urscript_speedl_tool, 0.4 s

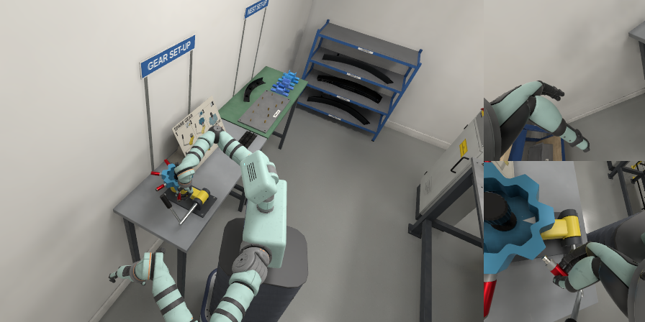R -127 1174 912, -57 82 -8, 80 57 18, 14, tips 12 29 104, 18 55 105, 3 55 105. L -228 1056 435, 0 100 0, 99 0 -12, 81, tips 13 10 103, 18 -89 104, 3 -89 105. Base. Camera 1301, 11 69 71, 99 -15 0

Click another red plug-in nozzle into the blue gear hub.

speedl(in_tool([0.021, 0.001, -0.003, 0.01, -0.08, 0.03]), a=5) # right
rq_move(255) # right
set_thumb([0.000, 0.000, 0.000]) # right
set_index([0.000, 0.000, 0.000]) # right
set_middle([0.000, 0.000, 0.000]) # right
speedl(in_tool([0.000, 0.000, 0.000, 0.00, 0.00, 0.00]), a=5) # left
rq_move(0) # left
set_thumb([0.000, 0.000, 0.000]) # left
set_index([0.000, 0.000, 0.000]) # left
set_middle([0.000, 0.000, 0.000]) # left
set_base([0.000, 0.000, 0.000])
